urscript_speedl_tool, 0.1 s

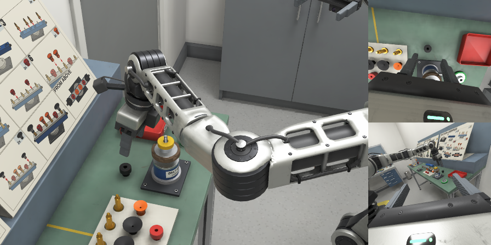R 340 546 1092, -70 7 -71, -70 6 71, 110. L -106 701 767, -20 98 8, 38 0 93, 58. Base. Camera 807, 1 65 76, 100 -1 0

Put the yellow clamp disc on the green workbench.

speedl(in_tool([0.000, 0.000, 0.000, 0.00, 0.00, 0.00]), a=5) # right
rq_move(0) # right
speedl(in_tool([-0.104, 0.050, -0.122, -0.05, 0.64, 0.07]), a=5) # left
rq_move(121) # left
set_base([0.000, 0.000, 0.00])
